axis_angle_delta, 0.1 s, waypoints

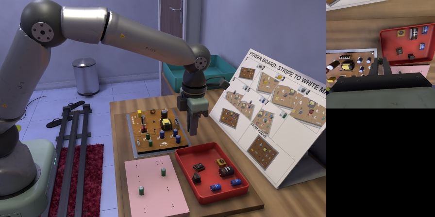R 598 -59 110, -1 0 -100, 5 -100 0, 12. Base. Camera 381 -693 561, 17 85 -49, 98 -21 -1

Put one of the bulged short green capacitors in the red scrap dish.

position: 3.5 -2.8 -1.0; rotation: -0.06 -0.21 -0.97 2.8; gripper: 1.1
base: 0.0 0.0 0.0
